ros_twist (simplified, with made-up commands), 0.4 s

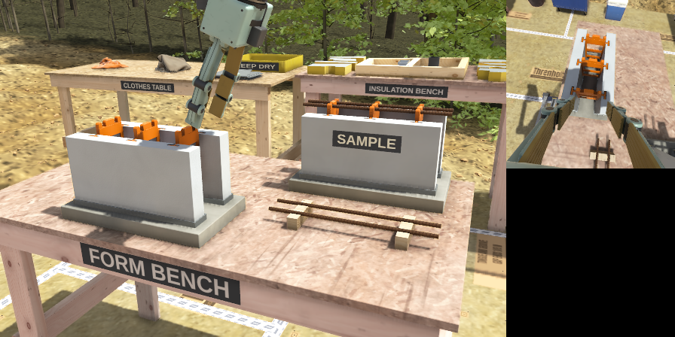R 861 -433 965, 39 0 -92, 1 -100 0, 82. Base. Camera 336 414 1185, 42 -84 -33, -90 -44 -3

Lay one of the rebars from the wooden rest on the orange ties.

twist: {linear: {x: -0.233, y: -0.046, z: -0.022}, angular: {x: 0.00, y: 0.00, z: -0.01}}
gripper: {position: 0.030}
cmd_vel: {linear: {x: 0.000, y: 0.000}, angular: {z: 0.000}}
